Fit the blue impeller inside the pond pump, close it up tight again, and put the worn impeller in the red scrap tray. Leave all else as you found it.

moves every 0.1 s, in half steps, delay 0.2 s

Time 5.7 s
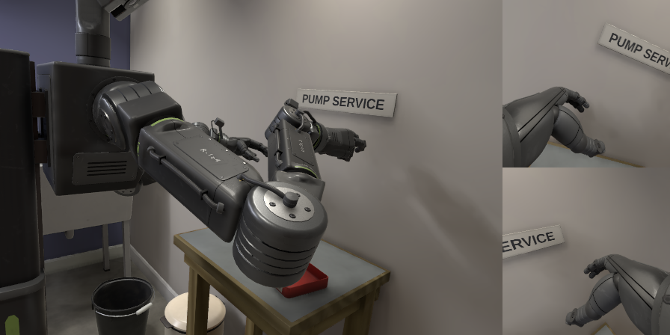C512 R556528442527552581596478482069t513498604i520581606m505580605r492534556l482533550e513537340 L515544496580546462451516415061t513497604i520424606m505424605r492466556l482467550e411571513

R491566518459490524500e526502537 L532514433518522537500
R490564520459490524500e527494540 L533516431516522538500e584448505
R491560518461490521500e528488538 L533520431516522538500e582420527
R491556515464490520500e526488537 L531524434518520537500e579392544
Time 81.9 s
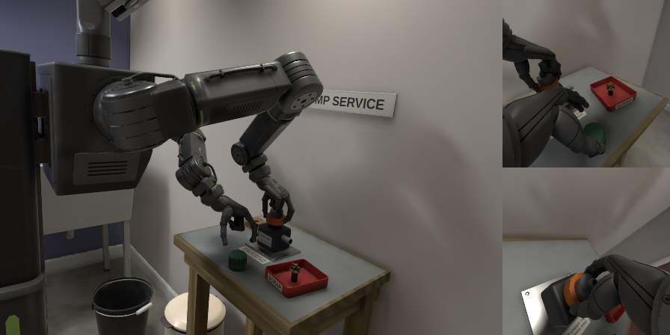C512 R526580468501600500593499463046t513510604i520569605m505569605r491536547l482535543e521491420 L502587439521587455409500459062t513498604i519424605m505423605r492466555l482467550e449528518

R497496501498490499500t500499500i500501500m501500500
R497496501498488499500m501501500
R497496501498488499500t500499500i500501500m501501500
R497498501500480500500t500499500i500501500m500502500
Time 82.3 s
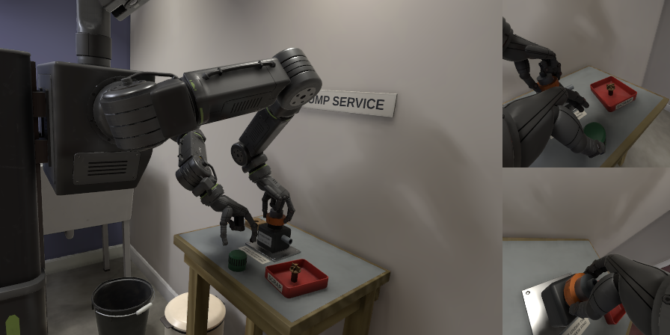C512 R526580468501600500594499466049t514508605i520571605m505570605r491536547l482535543e520489420 L502587439521587455409500459062t513498604i519424605m505423605r492466555l482467550e449528518

R497498501500446500500t500497499i500503500m500503500
R498500499500406500500t499491499i500510500m500510500r500500503l500500502
R497500498499374502500t499493500m500510500r500499503l500499503e541506406
R495498497499360502500t499496501i500504500m500505500r500498506l500498505e558538364
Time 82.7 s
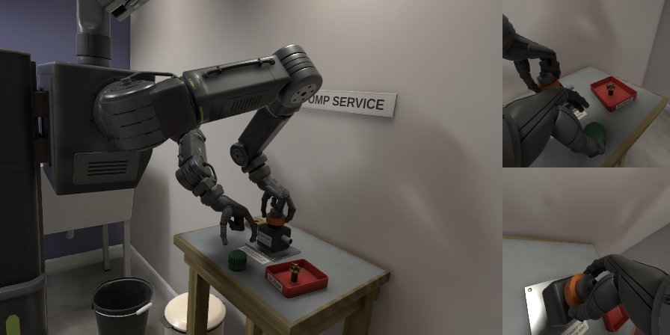C512 R526580468501600500599499485055t514506604i520574605m505573605r491536547l482535543e522487416 L502587439521587455409500459062t513498604i519424605m505423605r492466555l482467550e449528518

R495498497499356502500t500501501i500498500m500498500r500500503l500499503e560570340
R499498497502354501500t500502500i500496500m500496500r500500503e547582334
R502498497503354499500l501500501e528572355
R502498497503356499500i500498500m500498500r500500502l501500501e512542397
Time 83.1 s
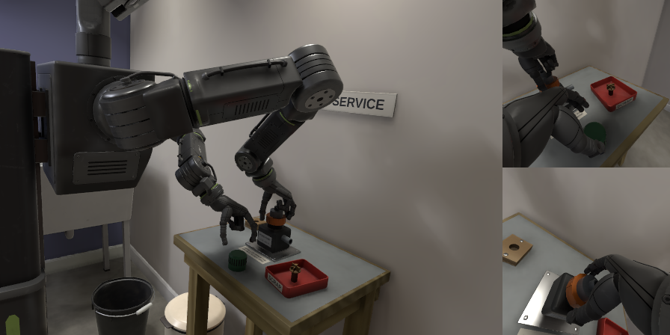C512 R525580468499600498581502558066t513501605i520579605m505579606r492534552l482533547e531495394 L502587439521587455409500459062t513498604i519424605m505423605r492466555l482467550e448528518

R501496498506378499500r500500502l500500501
R501494503507402500500l500500501
R502494504506420499500l500500501e494468513
R504494505503430499500r500499501
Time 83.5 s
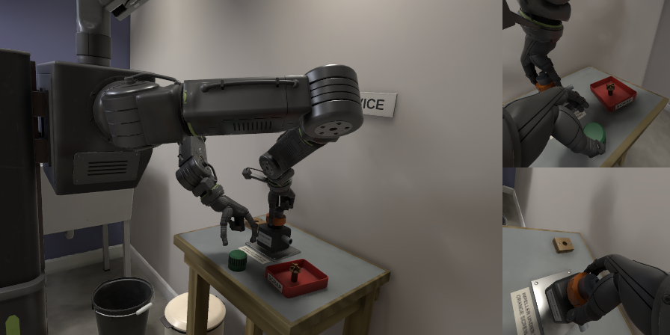C512 R526581467500600497518503598062t513502604i520577605m505577606r492534555l482533548e532497382 L502587439521587455409500459062t513498604i519424605m505423605r492466555l482467550e448528518

R502496504503420499500l500500501
R499498502502404501500
R497498498501386503500
R494496499502372504500
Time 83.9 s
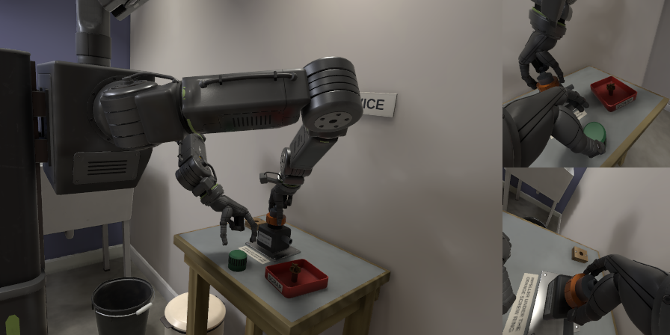C512 R527580468501600498474502597062t513502604i520577605m505577606r492534556l482533550e532503381 L502587439521587455409500459062t513498604i519424605m505423605r492466555l482467550e448528518

R493496500502362504500e498556583
R493496503502356504500
R493496503501370503500e486506615
R494496501501412503500
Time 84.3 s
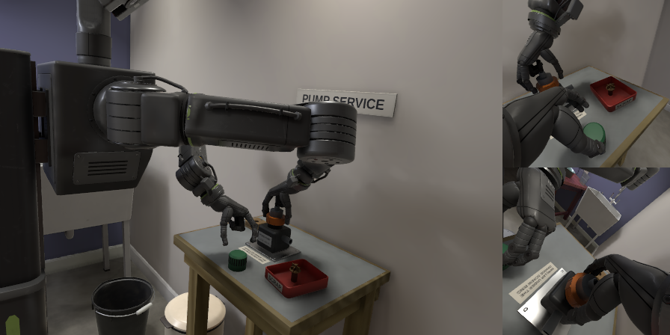C512 R527580468501600499417502556062t513502604i520577605m505577606r492533556l482533550e533514391 L502587439521587455409500459062t513498604i519424605m505423605r492466555l482467550e448528518

R497496501500456500500
hold
hold
hold
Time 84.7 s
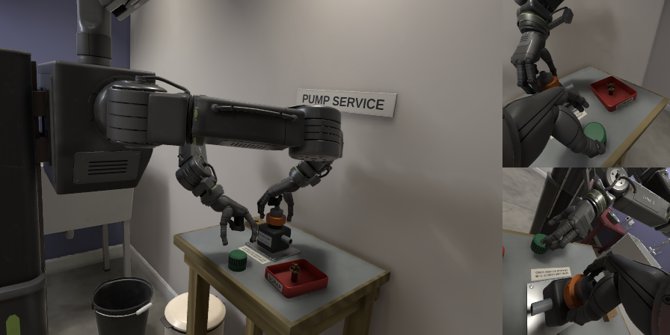C512 R526580468499600500401499512062t513502604i520577605m505577606r492533556l482533550e531514401 L502587439521587455409500459062t513498604i519424605m505423605r492466555l482467550e449528518

R498500499498504499500t500502500i500499500m500499500
R497500501500508500500t500506500i500495500m500495500
R497500498500510500500
R497498498501512498500t500505500i500495500m500495500
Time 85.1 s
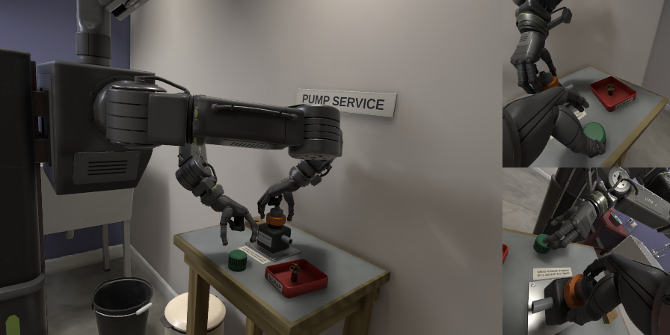C512 R526580468500600500401500512060t513503604i520576605m505576606r492533556l482533550e531514401 L502587439521587455409500459062t513498604i519424605m505423605r492466555l482467550e449528518

R497498498501514498500t500505500i500495500m500495500
R497498501500522500500t501500500i500495500m500495500
R497500501500558500500t501501500i501500500m500499500e507490458
R498500499500596500500t502519498i499493499m500492498r500500498l501500499
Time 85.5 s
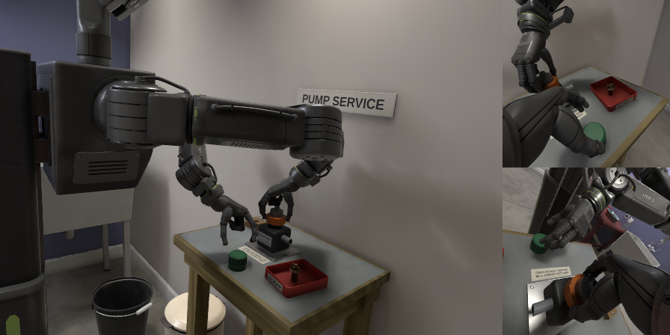C512 R526580468500600500402500519050t512507604i520570605m505570606r492533556l482533550e532514398 L502587439521587455409500459062t513498604i519424605m505423605r492466555l482467550e449528518

R499498497501626498500t503536492i498484498m500484496l501500498e507466408
R498498499501638498500t505546484i498477495m499478493r500500497
R496498500503630499500l501500498e496428449
R494498501504616500500t507544483i498474494m499476492r500500498l500500498
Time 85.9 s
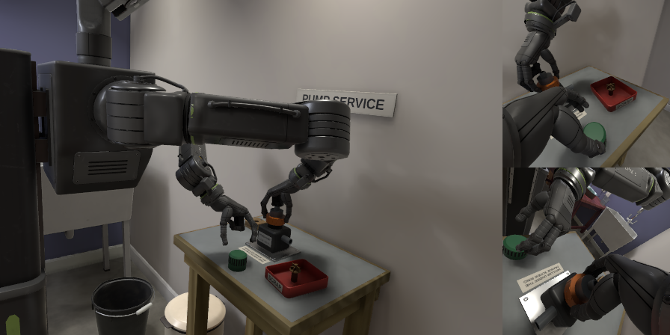C512 R527581468502600499424502565047t511510604i520569605m505569605r492533554l482533548e533509386 L502587439521587455409500459062t513498604i519424605m505423605r492466555l482467550e448528518

R494498501504600500500r500500498l500500498
R496496500503580502500t507545482r500500498l500500498e473386552
R495496497502560504500
R494496499501548503500r500500498l500501498
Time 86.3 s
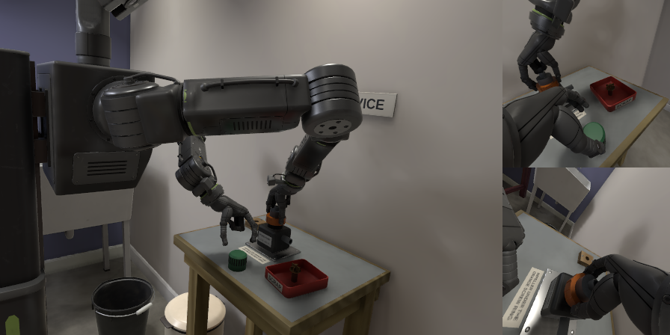C512 R526581468502600499480501598046t511510604i521568605m505568605r492533551l482533546e530491388 L502587439521587455409500459062t513498604i519424605m505423605r492466555l482467550e448528518

R494496499502544501500t506539487i497479496m500481494r500500498
R496496500503544499500t508538488i497480496m500481495r500501498l500501498
R498496499501544498500t510542485i497478495m500479493e515568460
R497496501501548498500t510545482i497475494m500476492r500501499l500501499
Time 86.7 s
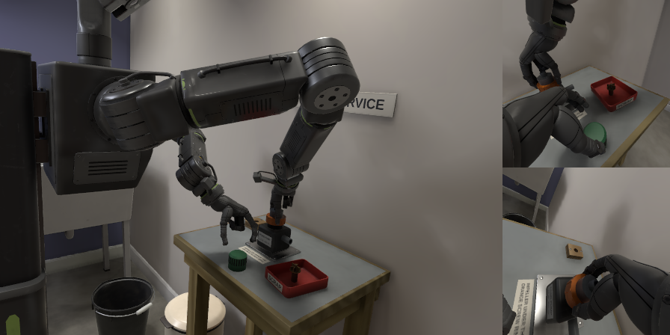C512 R526581468500600499508501600046t509510604i521569605m505569605r492533549l482534544e531493384 L502587439520587455409500459062t513498604i519424605m505423605r492466555l482467550e449528518

R496498500501576498500r500501499
R497496501501608498500
R497496501501632498500r499501499e505546557
R497496501501642498500e497514597
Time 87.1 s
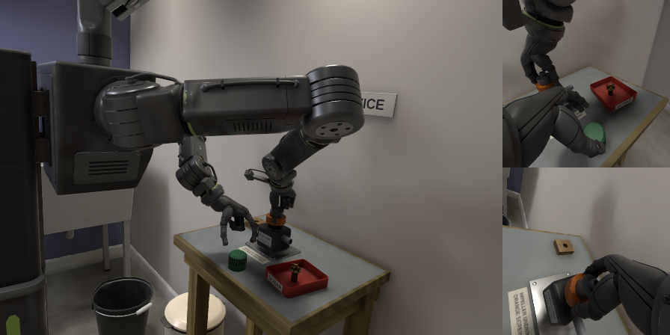C512 R526581468500600499540501592046t511511604i519569605m504569605r492535548l482535543e532503382 L502587439520587455409500459062t513498604i519424605m505423605r492466555l482467550e448528518

R494496501501646498500e483472635
R496496500500646496500e464436654
R496496500500646496500e442418668
R496496500499640494500e429420654
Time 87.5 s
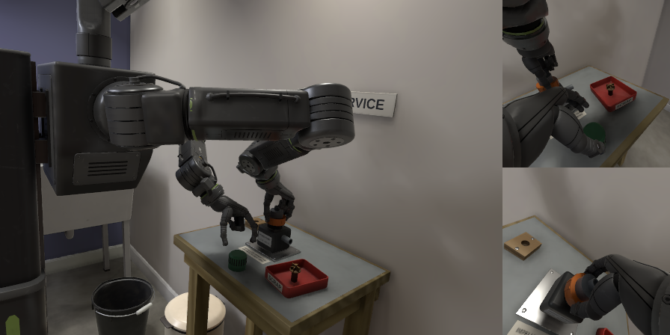C512 R526581468498600500593502536046t512511604i519569605m504569605r491535547l482535543e531501400 L502587439521587455409500459062t513498604i519424605m505423605r492466555l482467550e448528518

R497494501498602496500e443448608
R497494501498558496500
hold
hold
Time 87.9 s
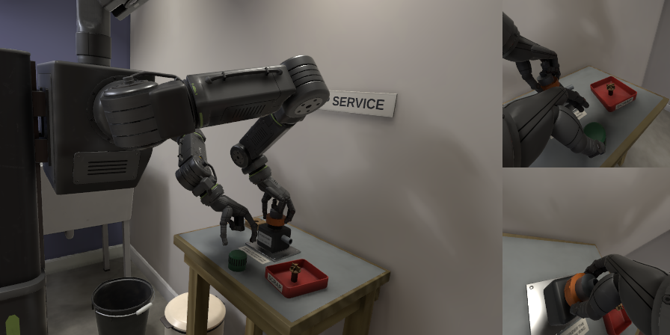C512 R526581468500600500595500468046t512511604i519569605m504569605r491535547l482535543e522491419 L502587439521587455409500459062t513498604i519424605m505423605r492466555l482467550e449528518

hold
hold
R497496501500498500500t503525495i499486498m500488497e494492506 L497514501
R497496501500494500500t500499500i500499500m500499500e491486506 L497530498
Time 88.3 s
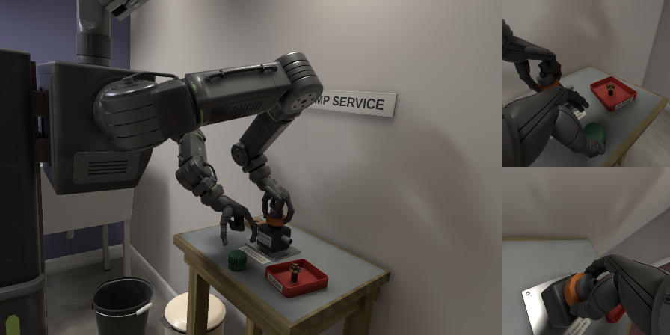C512 R526581468501600500593499463046t513511604i519569605m504569605r491535547l482535543e521491420 L502587439521587455409500459062t513498604i519424605m505423605r492466555l482467550e448528518

R497496501498490499500i500501500m500501500 L497544498
R496496500498488499500t500499500i500502500m500502500 L497548498
R496496500498488499500t500499500i500502500m500502500 L497548501
R497498501500480500500t500498500i500502500m500502500 L497542501
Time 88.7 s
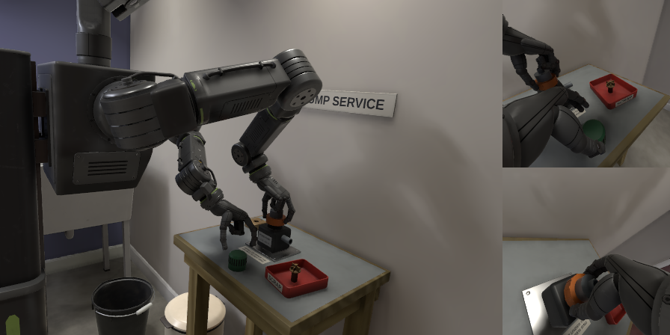C512 R526581468500600500594500466051t513508604i519571605m504570606r491535547l482535543e520489420 L502592439520587455409500459062t513498604i519424605m505423605r492466555l482467550e448533517

R498498499500448500500t500492499i500508500m501508500r500500502l500499503 L497530501
R498500499500410500500t500492500i500508500m501509500r500499503
R497500498499382502500t500496500i500505500m501506500r500499506l501498505e539502409
R495500497499368502500i500499500m500500499l500500503e557536368
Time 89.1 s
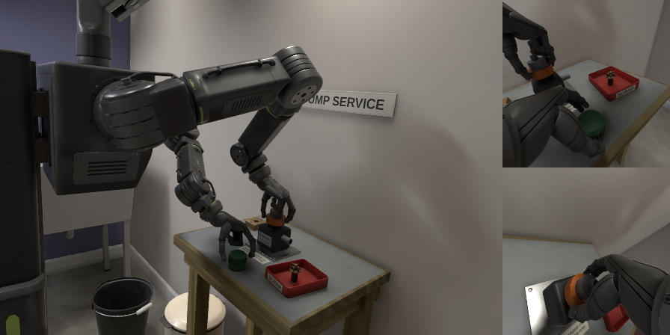C512 R526580468501600500599499484061t512503604i520577605m505576606r491535548l482534544e522487416 L502598439521587455409500459062t513498604i519424605m505423605r492466555l482467550e447537516

R495498497500364500500t500502500i500497500m500497500r500500504l500500502e560570344
R498498496503362499500i500497500m500497500l500500501e549586335
R502498497503362499500e529578356
R502498497501364498500r500500501l501500501e514554385 L498498499
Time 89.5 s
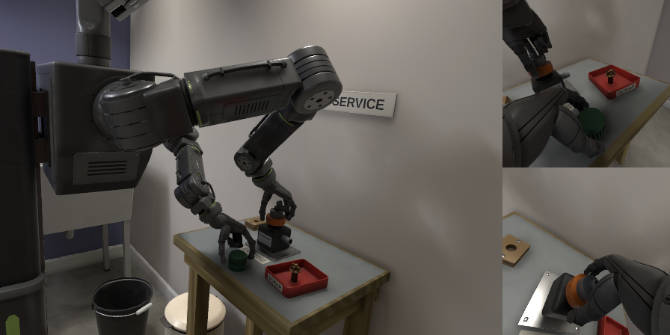C512 R526581468499600499584501555064t512501604i519578605m505578605r491534554l481534548e530495395 L502599439521587455409500459062t513498604i519424605m505423605r492466555l482467550e447537516

R501498498503380499500e503528429
R500496500504398500500
R501496503504412500500l500499501e497482501
R504494505504416500500e501510498
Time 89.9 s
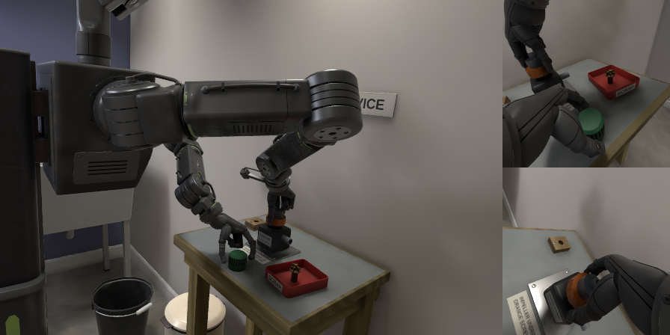C512 R526581467500600497525503597062t512502604i520577605m505577605r491534555l482534549e532501380 L502599439521587455409500459062t513498604i519424605m505423605r492466555l482467550e447537516

R504494505503416499500e505554491
R499496502502412501500
R496496500503426502500
R494496499503452502500
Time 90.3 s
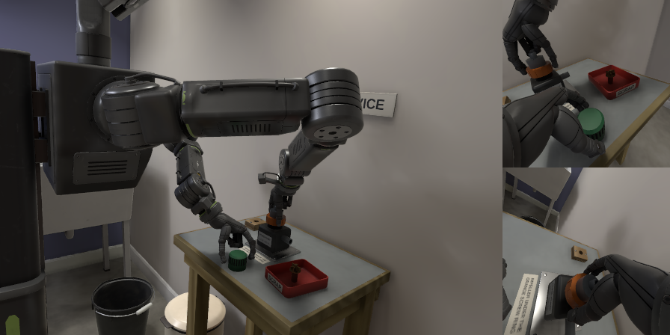C512 R527581468501600498477502597062t512502604i519577605m505577605r491534555l482533550e532506380 L502599439521587455409500459062t513498604i519424605m505423605r492466555l482467550e447537516

hold
hold
hold
hold
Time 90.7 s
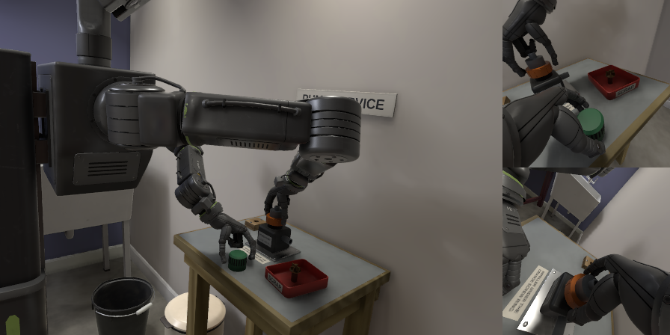C512 R526580468501600500452500588062t512502604i519577605m505577605r491534555l482533550e533510380 L502599439521587455409500459062t513498604i519424605m505423605r492466555l482467550e447537516

R497500501500504500500t500504500i500497500m500497500
R497500501500508500500t500506500i500495500m500495500
R497498501500510500500i500495500m500495500
R497498501500512500500t500505500i500495500m500495500
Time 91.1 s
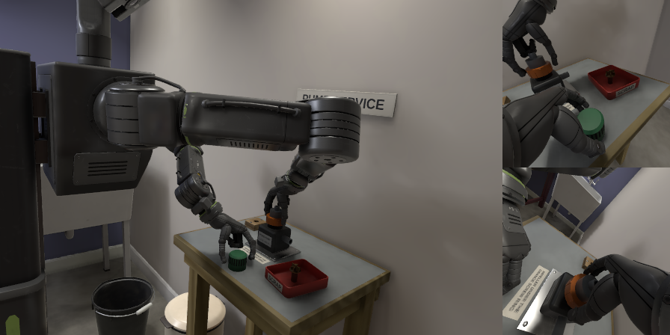C512 R526581468500600500454500589057t513505604i519574605m505574605r491534555l482533550e533510379 L502599439521587455409500459062t513498604i519424605m505423605r492466555l482467550e447537516

R497498501500514500500t500505500i500495500m500495500
R497498501500520500500t500501500i501500500m500499500
R497500501498542499500t501517498i500492499m500492498r500500499l501500499
R498500499498566499500t504534492i499484498m500484496r500500497l501500498e497452501
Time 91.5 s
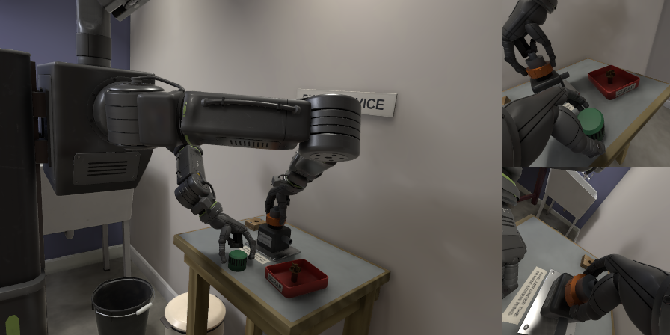C512 R526581468500600500461500592051t512508604i520571605m505571606r491534555l482533550e533509379 L502599439521587455409500459062t513498604i519424605m505423605r492466555l482467550e447537516

R494500499498584499500t506545484i498477496m499478493e498474492
R492500498500602500500i497477496l501500498e500526481
R496500500503616499500t506544483i497474495m500476493r500500498l501500498
R499498502504632498500t508544483r500500498
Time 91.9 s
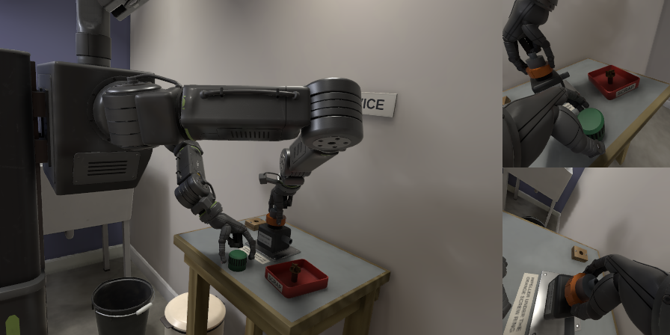C512 R526581468500600497501502600046t510511604i520570605m504570605r491534553l482533548e532505378 L502599439521587455409500459062t513498604i519424605m505423605r492466555l482467550e447537516

R499498502504640498500t510543483i498473494m500474492r500500498l500500498
R499498502504646498500e503522584
R496498502502644497500t509544482m499475492r500500498l500500498e497480620 Le498498499
R496498502499624497500e488438634
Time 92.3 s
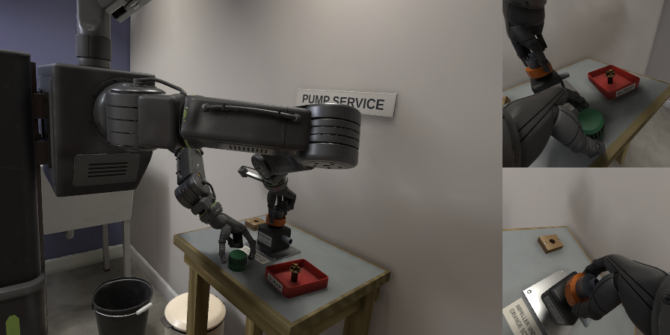C512 R526581468499600499570502572046t512511604i521570605m505569605r492534550l482533545e533514382 L502598439521587455409500459062t513498604i519424605m505423605r492466555l482467550e447537516

R496498502499598497500e481420620
R497496501499562497500r500501498l500501499e480436586
R498496499498534496500
hold
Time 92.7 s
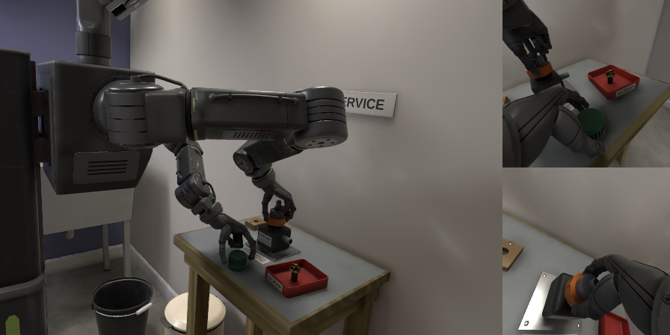C512 R526581468499600500598501520046t509511604i522569605m505569605r492534549l482533544e531504401 L502599439521587455409500459062t513498604i519424605m505423605r492466555l482467550e447537516

hold
Rt512545481r500501499l500501500
R498498499500502500500
Rt513545481i495475494
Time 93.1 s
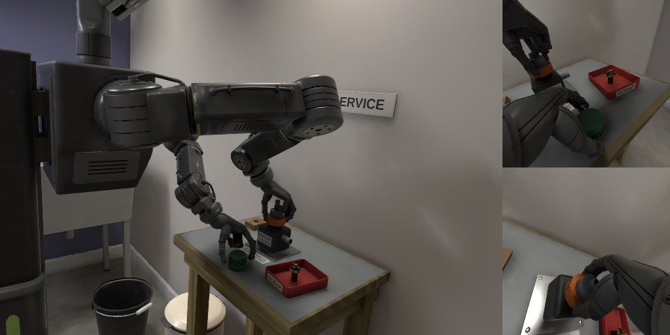C512 R526581468500600499599500515045t509511604i522569605m506569605r492535547l482534543e530502403 L502599439521587455409500459062t513498604i519424605m505423605r492466555l482467550e447537516

hold
R498496499500508500500e495492511
R498496499500524500500e486478534
R498498499500540500500e478462552
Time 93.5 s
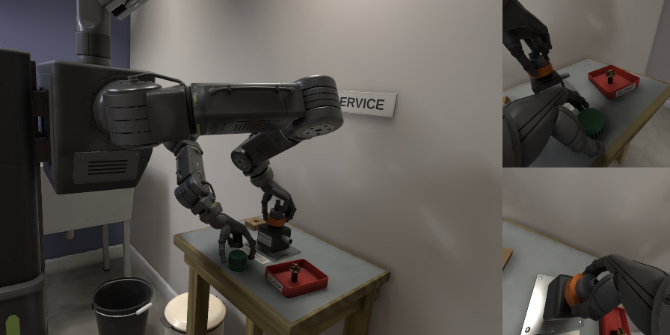C512 R526581468500600500599500515046t510511604i520569605m505569605r492535547l482535543e530502403 L502599439521587455409500459062t513498604i519424605m505423605r492466555l482467550e447537516

R498496499499550497500t513546481r500501500l500501499e472456560
R497496498499548497500e473464556
R497496498498534499500
R498496496500520500500
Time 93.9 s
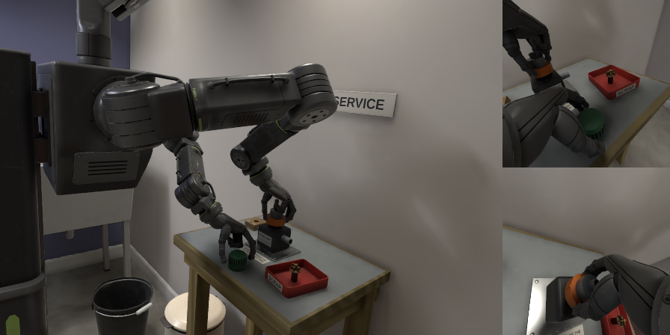C512 R526581468500600500600500493046t508511604i521569605m506570605r492536547l481535543e526495411 L502599439521587455409500459062t513498604i519424605m505423605r492466555l482467550e447537516

R498496496t518546481
hold
Rt520546480
Rt517542486i496478495m498478494 Lt500498500i500503500m500502500
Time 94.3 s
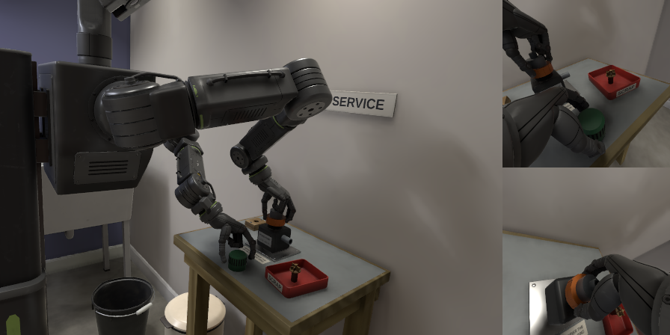C512 R526581468500600500599500486045t506511604i522568605m507570605r492536547l481536542e525494413 L502599439521587455409500459062t513498604i519424605m505423605r492466555l482467550e447537516

Rt509518498i498491499m499490499e496496507 Lt500495500i500506500m500505500
R498498496500504500500t499500500i500501500m499500500 Lt500495500i500506500m500505500
Rt500499500m500501500e494492510 Lt500495500i500506500m500505500
R497498498t501499500i499502500m500502500 Lt500495500i500505500m500505500
Rt501499500i499502500m500502500 L498500499500498500500t500495500i500505500m500505500
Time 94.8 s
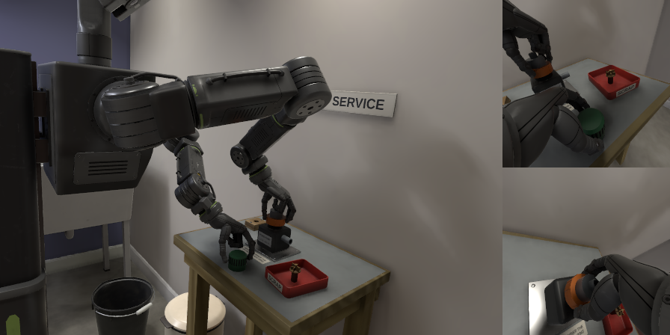C512 R526581468500600500599500485049t505509604i522570605m507572606r492536547l481536542e525493414 L502598439521587455409500459051t513493604i519431605m505429605r492466555l482467550e447537516

Rt501496499i499504500m500504499 Lt500495500i500505500m500505500
Rt503490500i499510500m499509500r500500503l500499501 Lt500501500i500501500m500505500
R498498499t505488500i499512500m499512500r500499504l501498504 Lt500501500i500499500m500505500
R498486499t505493501i499507500m499508500r500498506l501498506e493484503 Lt500495500i500502500m500501500
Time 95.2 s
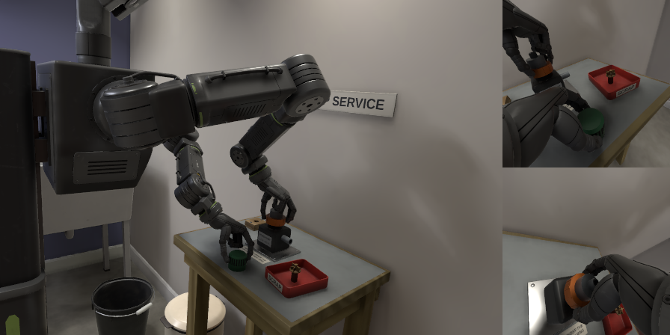C512 R526581468500600500599500485059t507504604i521576605m507577605r492536548l481535543e524492415 L502599439521587455409500458043t513490605i520435605m505435605r492466555l482467550e447537516

R498468499i499501500m499502500e485462505 Lt501475496i499511499m500508498r500500499l500500499
R498440499i499497500m499498500r500500502e475432503 Lt503460487i499519496m500516494r500500497l501500498
R499418497t501501500m499496500r500500502l500500501e465410495 L497496501t504456482i498523494m500521492
R511406486510500499500l500500501e475408461 L497482501i498523493l501500498
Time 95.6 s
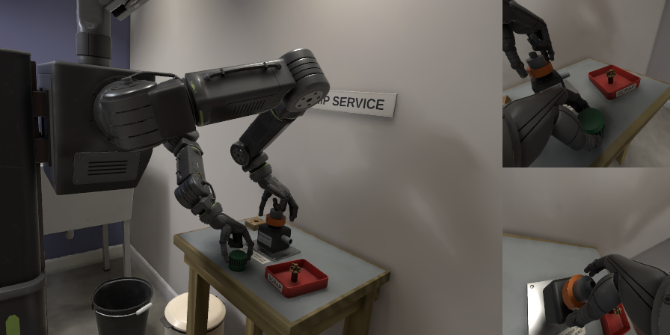C512 R526577468500600500599500485073t512497605i520582606m506583606r492534553l482533548e523487415 L502599439521587455409500458039t513487605i520435605m505435605r492466554l482467549e447537516

R528404470521498496500l500500501 L497462501t505457481i497526492m499524490r500500498l500500498
R548416452534496495500r500499501l500500501e516458374 L504432505500498500500m498524491r500500498
R563432440541496495500e527486348 L512406512501494498500r500500498l500500498
R570448432543494496500e533524331 L518384520500490500500
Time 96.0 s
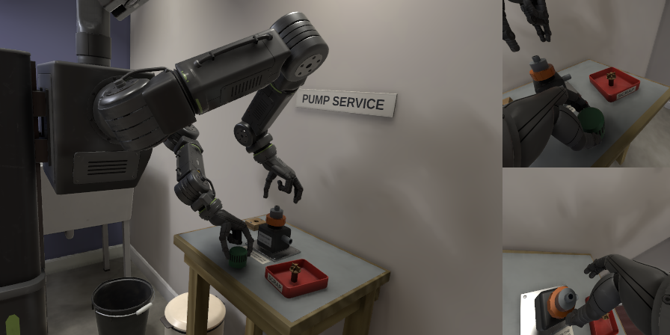C512 R530562465501600510599500485070t512498604i520580605m505581606r492534555l482533549e520474404 L502594440521587455409500458038t513486605i520436605m505436605r492466551l482467546e447534517

R571460431544494494500e533558316 L523372528500486500500r500500498l500499498
R570468432544494494500e523586317 L530370539500484500500
R565474436539496493500e509598332 L537374551500482500500
R554480446534496495500e496592361 L550400568500480500500t504456481m501522491r500499499l500499499
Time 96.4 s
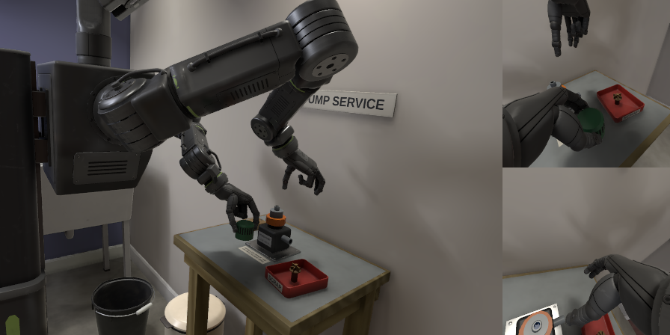C512 R542554455503594534599501489070t512498604i520580605m505580606r492533556l482533550e526480374 L506574444524587457413500451038t513487605i519436605m503436605r492466549l482466544e448521521

R542486458524498496500e491578400 L564434586500478500500
R526490473517498496500e490552440 L573472596501480498500
Re494528471 L573502599501482498500
L562516583501486498500t503456481r500499499
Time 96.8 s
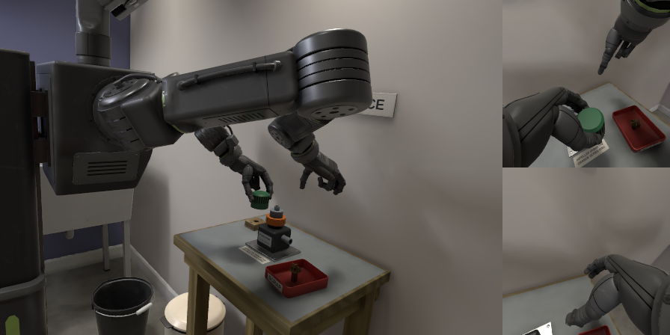C512 R550551447504587548600500491070t512498604i520580605m505580606r492533556l482533550e525494355 L516561456529587460419500442038t513487605i519436605m504436605r492465548l482465543e445512524

L547518564500490500500
L528514538500494500500
L512506519
hold
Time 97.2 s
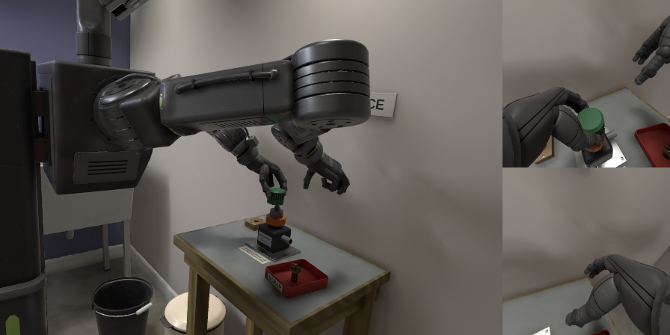C512 R551551447505587550600500492070t512498604i520580605m505580606r492533556l482533550e524495353 L525564468531587462423500437038t513487605i519436605m504436605r492465547l482465543e443513526

R497498501 L498500503501498498500
hold
hold
hold
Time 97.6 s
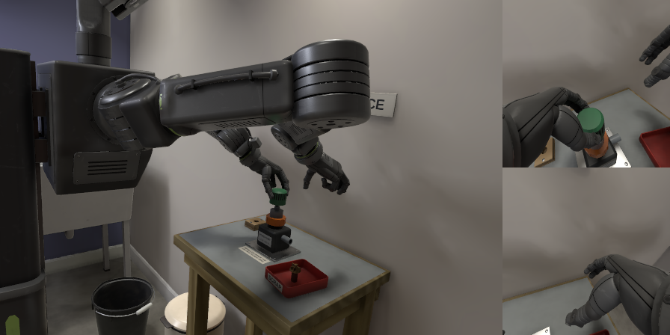C512 R551551447505587550600500492070t512498604i520580605m505580606r492533556l482533550e524495353 L526564469532587462423500436038t513487605i519436605m504436605r492465547l482465543e443514526

L497508498
L495518497499500497500
L497526498
L496528500
L497528501
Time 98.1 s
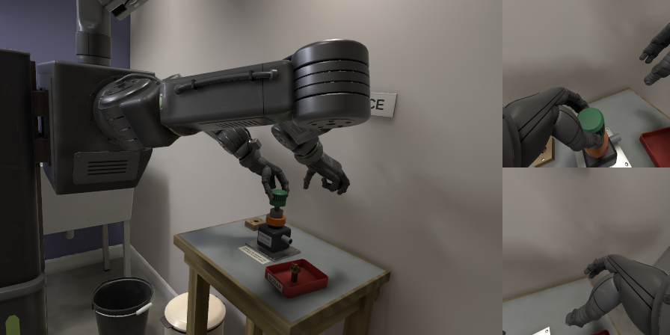C512 R551551447505587550600500492070t512498604i520580605m505580606r492533556l482533550e524495353 L526566469533587462423501436038t513487605i519436605m504436605r492465547l482465543e443516526

L497526501
L497524501
L498528499
L498530499t504456481i498525493r499499499
